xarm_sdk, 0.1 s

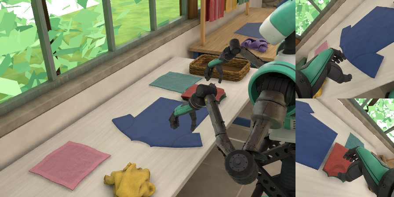R 456 -220 149, -1 -1 -100, 99 -10 -1, 55, tips 15 13 125, 21 82 125, 4 84 125, -12 83 122, -27 85 109. L 400 231 121, 0 0 -100, -100 0 0, 57, tips 15 -12 125, 21 -84 125, 4 -84 125, -12 -83 122, -27 -85 109. Base. Camera -169 1319 880, 51 -74 -45, -84 -54 -7
right.set_servo_cartesian([455.9, -219.6, 148.9, -179.6, 0.4, 84.1])
right.set_gripper_position(485)
right.move_thumb(15.4, 13.2, 124.6)
right.move_index(20.8, 82.1, 125.5)
right.move_middle(4.2, 83.8, 125.3)
right.move_ring(-12.2, 83.2, 121.6)
right.move_little(-27.1, 84.9, 109.5)
left.set_servo_cartesian([400.1, 231.4, 121.2, -179.9, -0.3, -90.0])
left.set_gripper_position(504)
left.move_thumb(15.2, -12.1, 124.6)
left.move_index(20.7, -83.6, 125.5)
left.move_middle(4.3, -84.3, 125.3)
left.move_ring(-12.2, -83.3, 121.5)
left.move_little(-27.2, -85.1, 109.0)
base.move(0.0, 0.0, 0.0)

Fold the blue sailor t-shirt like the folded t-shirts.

right.set_servo_cartesian([457.4, -191.2, 129.6, -179.6, 0.4, 86.6])
right.set_gripper_position(436)
right.move_thumb(15.4, 19.2, 124.6)
right.move_index(20.8, 78.1, 125.5)
right.move_middle(4.3, 80.8, 125.3)
right.move_ring(-12.2, 79.3, 121.6)
right.move_little(-27.1, 80.9, 109.5)
left.set_servo_cartesian([402.4, 216.8, 102.9, -179.8, -0.4, -90.0])
left.set_gripper_position(472)
left.move_thumb(15.2, -13.1, 124.6)
left.move_index(20.7, -82.6, 125.5)
left.move_middle(4.3, -82.3, 125.3)
left.move_ring(-12.2, -80.9, 121.5)
left.move_little(-27.1, -83.5, 109.2)
base.move(0.0, -0.1, 0.0)
